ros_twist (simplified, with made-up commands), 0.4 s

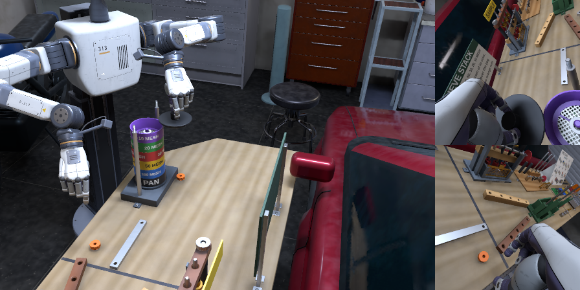R 626 -412 154, 0 0 -100, 90 -43 0, 21, tips 15 21 125, 15 72 126, 7 43 74, -10 40 66, -22 40 59. L 612 -78 292, 0 0 -100, -92 39 0, 13, tips 15 -27 124, 15 -65 125, 6 -45 62, -10 -43 56, -22 -42 50. Base. Camera 1562 -798 917, -61 59 -53, 68 73 3

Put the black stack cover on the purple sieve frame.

right_twist: {linear: {x: 0.000, y: 0.000, z: 0.000}, angular: {x: 0.00, y: 0.00, z: 0.00}}
right_gripper: {position: 0.021}
right_thumb: {thumb_x: 0.000, thumb_y: 0.000, thumb_z: 0.000}
right_index: {index_x: 0.000, index_y: 0.000, index_z: 0.000}
right_middle: {middle_x: 0.000, middle_y: 0.000, middle_z: 0.000}
right_ring: {ring_x: 0.000, ring_y: 0.000, ring_z: 0.000}
right_little: {little_x: 0.000, little_y: 0.000, little_z: 0.000}
left_twist: {linear: {x: -0.133, y: -0.122, z: -0.007}, angular: {x: 0.00, y: -0.01, z: 0.15}}
left_gripper: {position: 0.000}
left_thumb: {thumb_x: 0.000, thumb_y: 0.000, thumb_z: 0.000}
left_index: {index_x: 0.000, index_y: 0.000, index_z: 0.000}
left_middle: {middle_x: 0.000, middle_y: 0.000, middle_z: 0.000}
left_ring: {ring_x: 0.000, ring_y: 0.000, ring_z: 0.000}
left_little: {little_x: 0.000, little_y: 0.000, little_z: 0.000}
cmd_vel: {linear: {x: 0.000, y: 0.000}, angular: {z: 0.000}}
